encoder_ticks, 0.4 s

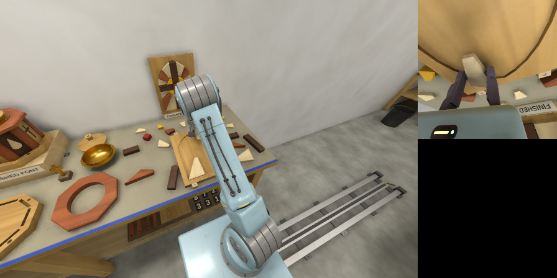R joints -13 40 -20 94 1 58 -14, 607 -4 888, -1 0 -100, 27 96 0, 38. Torso joints 466. Base. Head -22 45. Camera 16 153 1457, 66 -27 -71, -38 -92 0
1905,2503,1823,3117,2063,2703,1891,38,466,0,0,2048,1793,2558

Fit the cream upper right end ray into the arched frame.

1907,2504,1824,3121,2066,2692,1888,34,467,0,0,2048,1793,2558
